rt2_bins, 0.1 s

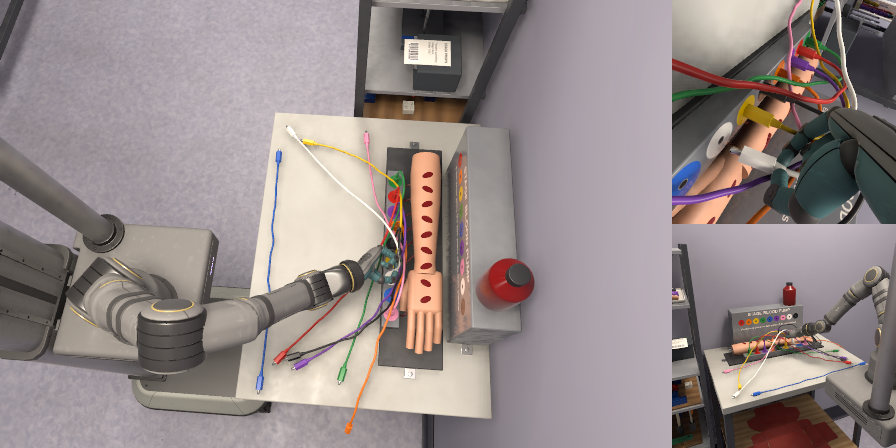R 592 121 908, 87 -15 -47, 17 98 0, 0, tips 14 31 91, 16 46 92, 6 38 53. Base. Camera 482 -152 1901, -3 35 -94, 100 7 -1

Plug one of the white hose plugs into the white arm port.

0 127 128 127 132 123 133 255 128 128 128 128 128 128 128 128 128 128 128 128
